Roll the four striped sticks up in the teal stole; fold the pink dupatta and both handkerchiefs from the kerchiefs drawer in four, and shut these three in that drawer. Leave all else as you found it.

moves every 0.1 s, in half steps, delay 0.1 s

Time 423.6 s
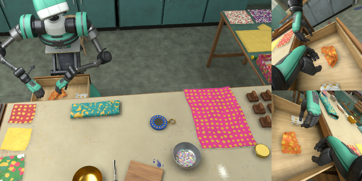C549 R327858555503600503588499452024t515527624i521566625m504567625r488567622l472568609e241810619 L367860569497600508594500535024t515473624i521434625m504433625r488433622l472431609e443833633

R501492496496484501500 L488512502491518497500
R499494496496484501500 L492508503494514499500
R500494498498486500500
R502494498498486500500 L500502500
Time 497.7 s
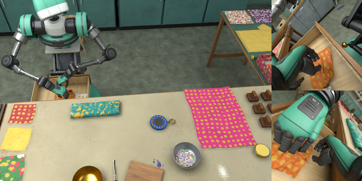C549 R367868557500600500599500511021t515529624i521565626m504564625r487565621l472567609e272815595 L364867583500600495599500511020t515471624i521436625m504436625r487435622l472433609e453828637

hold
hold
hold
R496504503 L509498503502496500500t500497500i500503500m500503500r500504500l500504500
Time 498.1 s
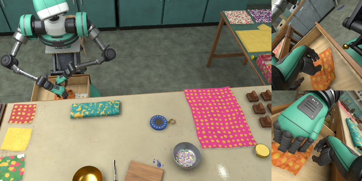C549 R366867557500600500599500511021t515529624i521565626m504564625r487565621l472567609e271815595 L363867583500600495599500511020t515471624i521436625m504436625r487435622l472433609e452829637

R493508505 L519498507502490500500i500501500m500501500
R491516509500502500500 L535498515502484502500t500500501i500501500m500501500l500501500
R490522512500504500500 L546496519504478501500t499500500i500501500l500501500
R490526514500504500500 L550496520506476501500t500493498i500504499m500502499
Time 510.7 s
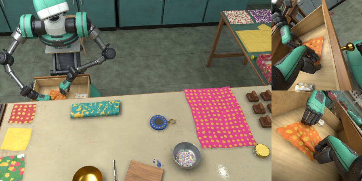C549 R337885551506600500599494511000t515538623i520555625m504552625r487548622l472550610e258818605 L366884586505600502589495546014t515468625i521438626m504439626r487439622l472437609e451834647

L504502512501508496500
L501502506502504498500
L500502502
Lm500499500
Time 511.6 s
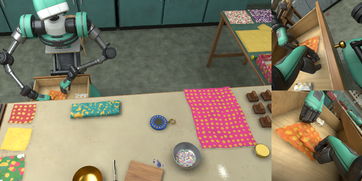C549 R337885551505600500599495511000t515538623i520555625m504552625r487548622l472550610e258818605 L367883588506600504591493541014t515468625i521439625m504439625r487439622l472437609e452833647

R500494500500500498500 L500480474494508511500
L501486480
hold
R500498502 L500500500500500502500
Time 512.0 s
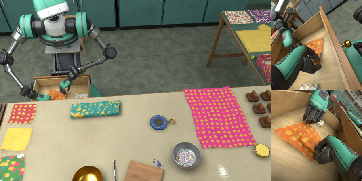C549 R337884551506600500599494511003t515535624i520555625m504552625r487548622l472550610e258818606 L367880584501600501593499537014t515468625i521439625m504439625r487439622l472437609e453832645

L500500500
hold
L499498496t500496500i500503500m500503500r500504500l500503500
R502496500t500497501i501504501m500504501r500505500l499505500 L497498480498502502500t500496499i500501500m500501500l500504500
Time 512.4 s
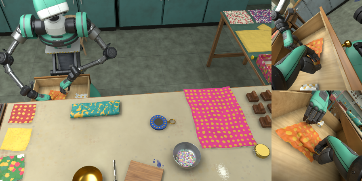C549 R337884551506600500599494511003t515535624i520555625m504552625r487548622l472550610e258818606 L367880584500600501593499537013t515468625i521439625m504439625r487439622l472437609e453831645

R504490501501500496500t500492501i501510501m500512501r500510500l499513501 L496496462497506507500t501490497i500504499m500502499
R503490504501500494500t500490500i500513500m500515500r499522502l500521500 L496496452497506509500t500498500i500501500m500501500
R501492506501500494500m500512500r500516500l501514499 L494498452497506509500t500495498i500503499m500502499
R501494508501500494500r500510499l501507499 L492500453497506509500t500491497i500506498m500503499
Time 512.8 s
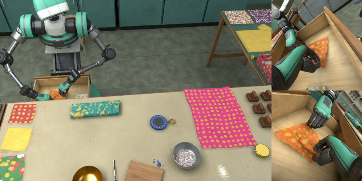C549 R338883552509600501599491511024t515527624i521566625m504565625r487565623l471567610e257818606 L366879576496600499594504534004t516461624i521442625m504441625r487443622l472441609e451832642

R500496510501500494500i500502500l501503499 L492502453495506509500t500501500i500499500m500499500
R500498510 L493506455495506509500t500499500i500501500m500500501
R500498510499500496500 L491506459497504509500t500503501i500499500
R499500508 L493506469497502507500t500496499i500503499m500501499
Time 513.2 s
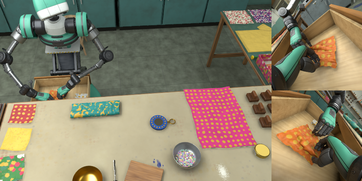C549 R338882554513599501599487511029t515525624i521569625m504569626r487570621l472572609e256818608 L364880566489599497595511529000t516458623i521444624m504442625r487443622l472441609e447832636

R501500506 L495506479499502504500t499505502i500499501m500501500
L496502488498502502500t500501501i500499501
Lt501496499i500502500m500502500
Lt500503500i500499500m500501500
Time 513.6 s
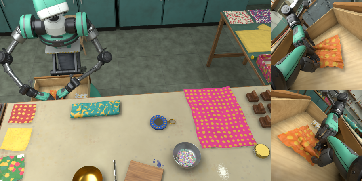C549 R338882555514599501598486511030t515524624i521569625m504569626r487570621l473572609e255818609 L363881561486599497595514528001t515460624i521444625m504443625r487443622l472441609e444833633

Lt500505501
Lm500499500
R500502500 L500502500
R498504500 L500504498
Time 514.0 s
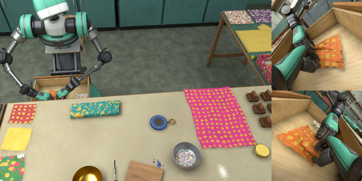C549 R338882555514599501598486511030t515524624i521569625m504569626r487570621l473572609e255818609 L363881562486599496595514528005t515463624i521443625m504443625r487443622l472441609e444833633

R498506502e499496496 L497508494502500498500
R500508500 L497510492501500496500
R500510500 L497510492
R500510502 L497510492502500498500
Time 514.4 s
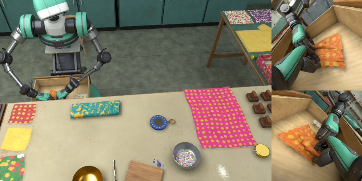C549 R338884555514599501598486511030t515524624i521569625m504569626r487570621l473572609e255818608 L362883560488599497595512528005t515463624i521443625m504443625r487443622l472441609e442833632

R500508500 L497508492
R498508500 L497506494500500498500
Lt499500500
R500508500502500500500t500499501
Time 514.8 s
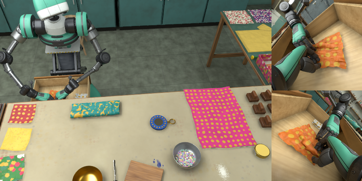C549 R338884555514599501598486511029t515525624i521569625m504569626r487570621l473572609e255818608 L362884559489599497595511528006t516464624i521443625m504443625r487443622l472441609e441833631

hold
Rt501498501
Lt498500500
hold
hold
Rt500497501
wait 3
L504506499
Rm500501499 L506506501t498500501m500500501
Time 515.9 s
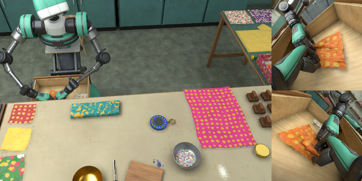C549 R338884555513599501599487511029t515525625i521569625m504569626r487570621l473572609e255818608 L362884559490599497595511528005t515463624i521443625m504443625r487443622l472441609e441833631

Rt500496500 L511504502500502498500t498501501
L512504502
L514504502502502500500t498505501
L515504504502502500500
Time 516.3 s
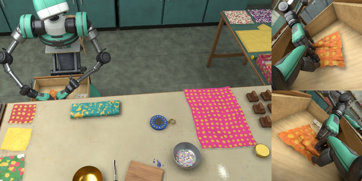C549 R338884555513599501599487511030t515525624i521569625m504570625r487570621l473572609e255818608 L363884560490599497596510527001t514460624i521443625m504443626r487443622l472441609e442833631

L517504503500502498500t499506501
L517504503500502498500t500506501
Rt499496501 L517504503502504498500t500507501
L517504503t501507501
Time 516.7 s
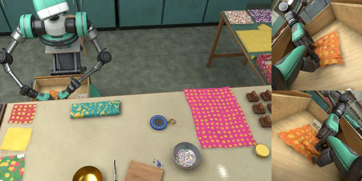C549 R338884555513599501599486511030t515525624i521569625m504570625r487570621l473572609e255818608 L366884560491600498596510526003t514461624i521443625m504443626r487443622l472441609e443832632

Rt500501500i500498500r500495500l500495500 L517504503
Rt500506499i500496499m500499500 L515504504500502498500t501506502
Rt500507499i500496499l500495500 L515504504502504498500
Rt500505499r500498500 L517504503
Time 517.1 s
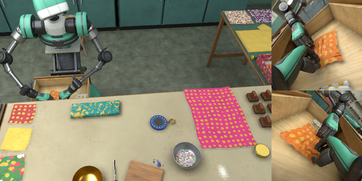C549 R338884555513599501599487511027t515526624i521567625m504570625r487566622l472568609e255818608 L369884561492600498597509524005t515463624i521443625m504443626r487443622l472441609e445832633

Rt500501500m500499500r500498500 L517506503500502498500
Rt500498500l500499500 L515506506500502498500
Rt500497501i500501500 L513506504t500505501
Rt500497501 L511506502502502500500
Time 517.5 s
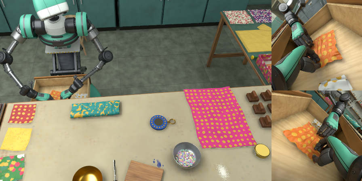C549 R338885555513599501599486511021t515531623i521565624m504568625r487564621l472566609e255818608 L372884561493600498597508522005t515463624i521443625m504443626r487443622l472441609e446831633

Ri500501501
Rt500496501i500501501
hold
Rr500499500l500499500
R500504502 L502504502t499506501
R500498502 L503496504500500498500
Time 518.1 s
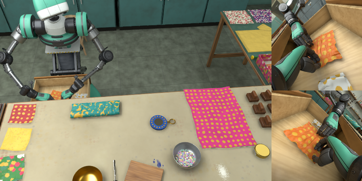C549 R338885555514599501598486511023t515530623i521566625m504568625r487563621l472565609e255818608 L373884562493600499597507521005t515463624i521443625m504443626r487443622l472441609e447831633

R500492502 L503486508501502496500
R502480500499502504500 L499476518501508496500t500501500
R504470499499502506500t500497501i500503500m500501501r500507500l500507500 L495472529500512498500t500496499
R502478500 L496482523
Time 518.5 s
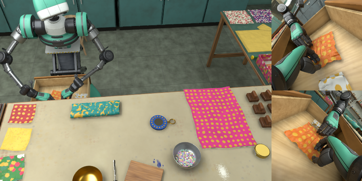C549 R338883555512599501599488510026t515527624i521566625m504568625r487562621l472564609e255817608 L373881564495600500598505519010t514468625i521443625m504443626r487443622l472441609e448830633

Rm500501500
R500500500 Lt500498500
hold
hold
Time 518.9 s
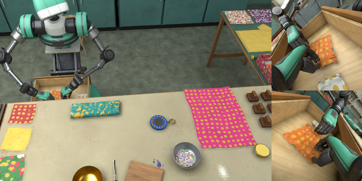C549 R338880555511599501599489510030t515524625i521569625m504569625r487569621l472571609e254816608 L372879566495600499599505515006t515464624i521443625m504443626r487443622l472441609e449829634

hold
R506490497499508504500t500499500i500501500m500501500r500502500l500502500 L496492523500508498500t500506500i500494500m500494499r500494500l500494500e511492504
R512482496499516508500 L491486546498516498500t500512500i500489500m500489499r500492499l501490500e518490511
R522484499500518510500i500501500 L488488554498520498500t500513500i500488500m500487500r500487500l500490500
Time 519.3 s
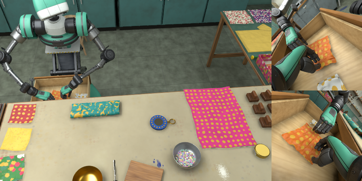C549 R339878554509600500599491506031t515524625i521570625m504570625r487570621l472572609e254816608 L372878570496600499599504511011t515466624i521440625m504440625r487440622l472438609e450829634

R531496501499518508500 L484494553498520498500l500491500
R536498500499516506500 L470496543495522495500
R537500502501514506500 L459498533495522495500m500499500
R537500504501512506500 L450498518497518496500
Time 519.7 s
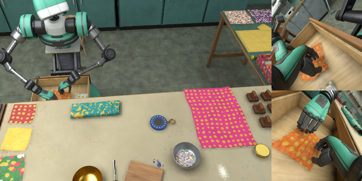C549 R346877554503600499600497493032t515523625i521571625m504570625r487571621l472573609e256815605 L367877580498600496600502495033t515477624i521430625m504429625r487429622l472427609e452828636

R533500503501508504500 L452500506498514498500
R527500504500506502500 L462500500
R517500503 L473500498500504500500
R509498503498502500500
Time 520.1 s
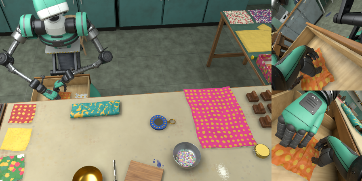C549 R352878555500600500599500487032t515523625i521571625m504570625r487571621l472573609e260816603 L358877581499600495599500487033t515477624i521430625m504429625r487429622l472427609e446830631

L496498501
hold
hold
R500504498 L500504498
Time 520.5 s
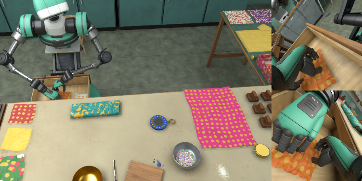C549 R353877555500600499599500487032t515523625i521571625m504570625r487571621l472573609e261816603 L357876581499600495599500486033t515477624i521430625m504429625r487429622l472427609e444831631

R497508496 L498508498
R495512497 L496512499
R495516497 L496516499
R497520496 L496518499
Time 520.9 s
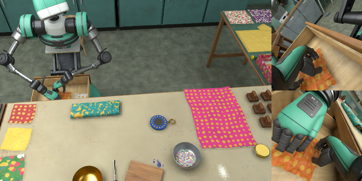C549 R352879554500600499599500487032t515523625i521571625m504570625r487571621l472573609e261817603 L356879581499600495599500486033t515477624i521430625m504429625r487429622l472427609e444831631

R497520496 L498520498
R500520498 L500520500
R500518500 L500518500
R500514502 L500514500
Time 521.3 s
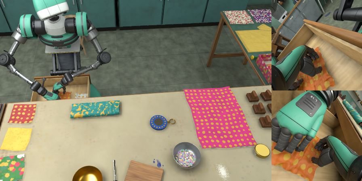C549 R352884553500600500599500487032t515523625i521571625m504570625r487571621l472573609e262818603 L356883581499600495599500486033t515477624i521430625m504429625r487429622l472427609e442832631

R500510502 L500510500
hold
Rt501500500
hold
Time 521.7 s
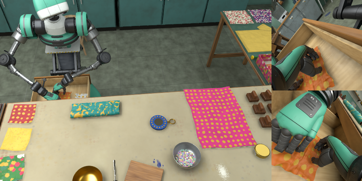C549 R352885554500600499599500486033t514523624i521570625m504570625r487571621l472573609e262819603 L356884580499600495599500486033t515478624i521430625m504429625r487429622l472427609e442833631

Lt501499500i500499501
Rt501504500i500497500m500498500r500497500l500497500 Lt501497500i500501501m500503500r500503500l500503500
Rt501506500i500495500m500495500r500495500l500495500 Lt500494500i500504500m500505500r500506500l500505500
Rl500495500 Lt500495500i500505500m500505500l500505500
Rt501506500i500495500m500495500r500495500l500495500 Lt500496500i500506500m500505500r500506500l500505500
Rt501507500i500495500m500495500r500495500l500495500 Lt500495500i500505500m500505500r500506500l500505500
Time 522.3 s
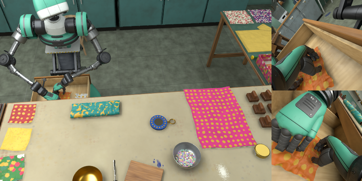C549 R352885554500600499599500486027t514524625i521566625m504566625r487567621l472569609e262819603 L355884581499600495599501486025t515474624i521433625m504433625r487434622l472431609e442833631

Ri500495500m500495500r500495500l501495500 L502506500t500495500i500506500m500505500r500506500l500505500
Rt501508499i500495500m500495500r500495500l501495500 Lt500495500i500506500m500505500r500506500l501505500
Rt501509499i500495500m500495500r500495500l500496500 Lt500494500i500506500m500505500r500506500l501505500
Ri500495500m500495500r500495500l500496500 Lt500494500i500506500m500506500r500506500l500505500
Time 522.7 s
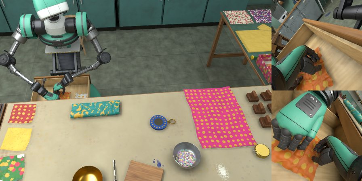C549 R352885554500600499599500486018t515528625i521560625m504560625r487561622l473562609e262819603 L356884580499600495599501486016t515470625i521439626m504440626r487441622l472437609e442833631

R500508500t500506500i500494500m500495500r500495500l500496500 Lt500493500i500506500m500506500r500506500l500505500
Rt500506500i500494500m500495500r500495500l500496500 Lt500492499i500507500m500506500r500506499l500505500
Rt500506500i500494500m500495500r501495500l500496500 Lt500491499i500507499m500506500r500506499l500505500
Rt500508499i500494499m500495500r501494500l500496500 Lt500490499i500507499m500506500l500505500
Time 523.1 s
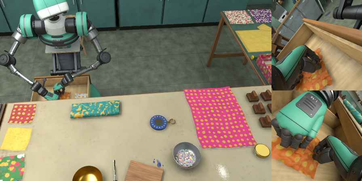C549 R352885554500600499599500487005t515534625i521554626m504554625r487555622l472557609e263819603 L356884580499600495599500486004t515466626i521447626m504447626r487449622l472444609e442833631

Rt500508499i500495499m500495500r500495500l500495500 Lt500491499m500505499l500505500
Rt500509499i500496499m500495500r500496500l500495500 Lt500491499i500502499m500502499l500504500
Rt500509499l500496500 Lt501489497i500505499m500503499
Rt500507498i500498499m500499499 Lt501484495i499507497m500504498
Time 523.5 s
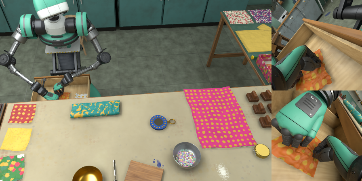C549 R352885554500600499599500486000t515538626i521550625m504548626r487548622l472551609e262819603 L356884581499600495599500486000t515463626i521450625m504451626r487453621l472450609e442833631

Rt501511496i499496498m500497498 Lt501483494i499508497m501505498
Rt501516495i499494498m500496498
hold
hold
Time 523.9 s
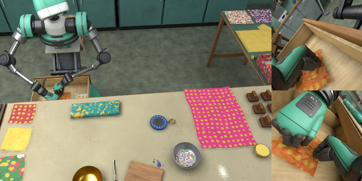C549 R352885554500600499599500486000t514539626i521546624m504547625r488547622l472549609e262819603 L356884580499600495599500486000t515463626i522451625m504452626r487453621l472451609e442833631

Rt502515495
hold
hold
R498502500502500502500 L500500500
R498492500 L500490500500498502500
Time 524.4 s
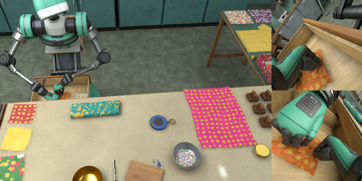C549 R352885554500600499599500487000t514541625i521548625m503547626r488547622l472549609e262819603 L356884580499600495599500486000t515463626i522451625m504452626r487453621l472451609e442833631

R498476500501498504500 L498476500501498506500
R498462500499496508500e497478484 L496464501501498508500
R496458499500496514500e502472477 L494458499502496514500
R494458499503494520500 L489460498503494518500
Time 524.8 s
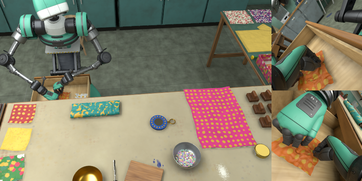C549 R351880554497600500599503488000t514542625i521549625m504546625r488547622l472549609e262817602 L355879580496600496599503488000t515463626i522451625m504452626r487453621l472451609e443832631

R493462497501492522500 L486464498501494522500
R493470497502492524500t501501500i500501500m500504500r500504500l501504500 L484470499502494524500
R492474499502492524500 L484474499502492524500
R492476499502490524500l500503500 L482478499502492524500
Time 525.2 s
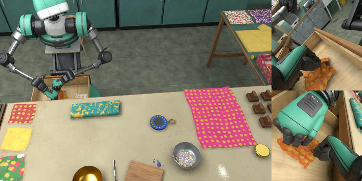C549 R349872553481598501598519493000t514542625i521550626m503547625r488548622l472550609e265812596 L352871580481598497598519492000t515463626i522451625m504452626r487453621l472451609e445833634

R491480497500490526500t501503499 L482480499500492524500
R491482497500492524500t501504498i499498499 L480482499500492524500
R492482499500492524500 L482484499500492524500
R490484500500492524500t501504498m501499499 L481484497500494526500
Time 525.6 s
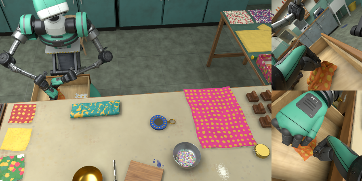C549 R347868553464593500593536500000t514542625i521551626m503551626r488551622l472553609e270808592 L347867580464593496593536498000t515463626i522451625m504452626r487453621l472451609e445835638

R490484500500492524500t502505499i500497499 L479486497498494525500
R490486500498492525500t502506498 L479488497498492525500
R490490500498492525500t502506499 L480490499498492525500
R490492500498492523500 L482492499498494523500
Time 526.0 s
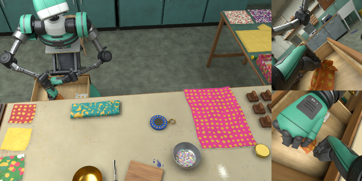C549 R344864552447585496585553505000t514542624i521551626m504550625r488551622l472553609e275804588 L342863579447585493585553502000t515463626i522451625m504452626r487453621l472451609e442839643

R494494501499494516500 L486496500499494516500
R496496501500496510500t501505499 L492496499500496510500
R496498501499498506500t501504498i500497499 L496498501499498506500
Rt501503498i500498499 L498500500
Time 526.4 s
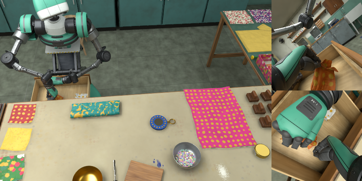C549 R342863552437577493577563508000t514543625i521552626m504551625r488551622l472553609e279803586 L339862579437577490577564505000t515463626i522451625m504452626r487453621l472451609e439842647

R500500500
Rt501505498i500497499
hold
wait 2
R502500500501500496500t501503499i499499500m499500500r500501500l500501500 L502498502501500496500
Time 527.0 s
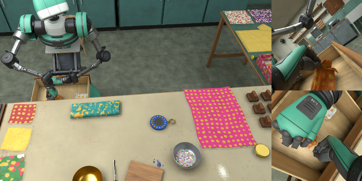C549 R342862552436577493576564508000t514542624i522551625m504551625r488551622l472553609e280802586 L338862579436576489576564505000t515463626i522451625m504452626r487453621l472451609e439842648

R506498501502500489500t501494501i501507501m499508501r499509501l499508501 L505500503502500489500
R508498501501500484500t500482501i500517501m500514501r500514501l499514501 L509502505501498482500
R510498500502500477500t501478500i500521500m500523501r500517500l499519500 L511502506502498477500
R514498500504500473500t500483499i499517499m500516499r501510499l501515499 L511504508504498473500
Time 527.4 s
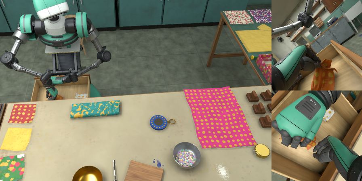C549 R343862552442581493580559509007t515536625i522558626m504558626r487559623l471561610e278803587 L340862579442581489581558506000t515463626i522451625m504452626r487453621l472451609e441840646

R514500502504500473500i499508499m500509499r500509499l501509499 L512506510504498473500
R514500502504500471500t500497500r500506500l501504500 L513508508504498473500
R514500502504500471500e474508514 L513510508504498471500e513482478
R514502502504500473500r500502500e476508514 L512512510504498471500
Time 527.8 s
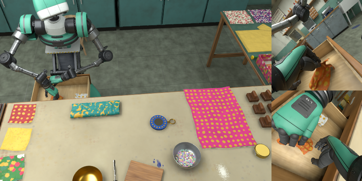C549 R347863552459591495591541510040t515519624i521574626m504574625r488573622l472576609e272806590 L343864581460591491591541509000t515463626i522451625m504452626r487453621l472451609e445837642

R514506502504500473500 L512514510504496473500
R515512504504500471500 L512518510504496473500
R517516503504500471500 L512522510504496473500
R515520504504500473500 L512522510504496473500
